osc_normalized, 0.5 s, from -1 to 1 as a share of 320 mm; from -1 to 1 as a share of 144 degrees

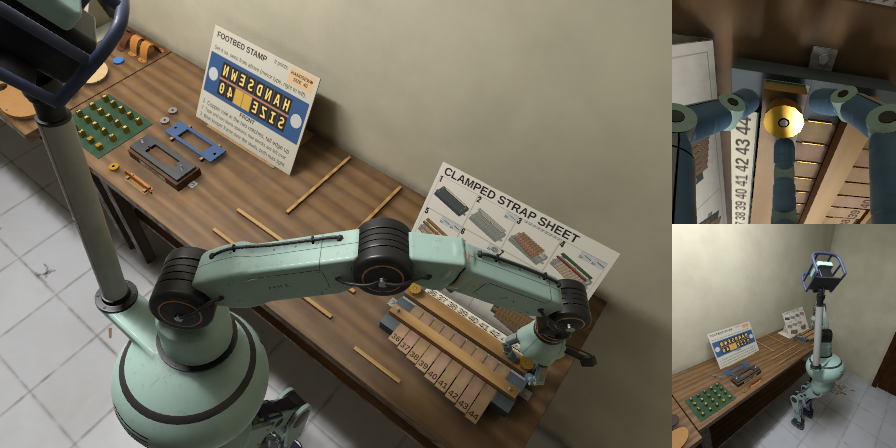R 370 -565 888, 1 -1 -100, -93 37 -1, 43, tips 0 -29 147, 25 15 147, -26 15 147. Base. Camera -241 -530 1954, 48 39 -79, 63 -77 0

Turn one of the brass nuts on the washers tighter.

[0.000, 0.135, 0.091, -0.002, 0.003, 0.137, 0.40, 0.000, 0.000, 0.000, 0.000, 0.000, 0.000, 0.000, 0.000, 0.000, 0.000, 0.000, 0.000]
